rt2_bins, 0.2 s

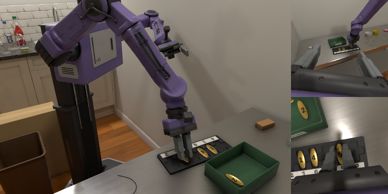R 597 -298 33, 30 -27 -91, -67 -74 0, 18. L 446 85 241, 58 -80 -13, -80 -54 -25, 94. Camera 714 -847 501, -37 82 -43, 92 40 -3

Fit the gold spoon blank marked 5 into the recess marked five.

0 128 128 123 128 128 128 254 128 128 128 128 128 128 0
